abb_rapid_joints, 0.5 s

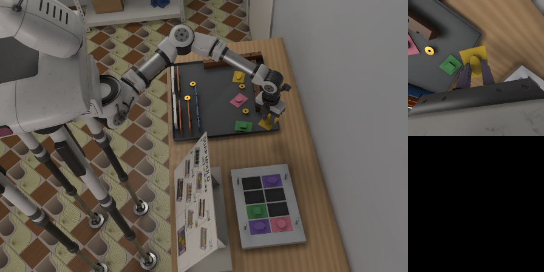R joints -37 105 112 83 72 70 -77, 829 -11 113, 1 -1 -100, 61 -80 1, 23. Torso joints 684. Base. Camera 445 -861 1336, 7 56 -82, 97 -22 -7
MoveAbsJ [-36.9,104.9,111.9,82.9,71.8,70.1,-77.3], vmax, fine, tool0;
g_MoveTo 22.6;
Set_torso [683.9];
Set_base [0.0,0.0,0.0];

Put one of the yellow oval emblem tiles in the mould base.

MoveAbsJ [-26.1,104.5,110.6,85.5,73.5,70.7,-75.5], vmax, fine, tool0;
g_MoveTo 14.7;
Set_base [0.0,0.1,0.0];
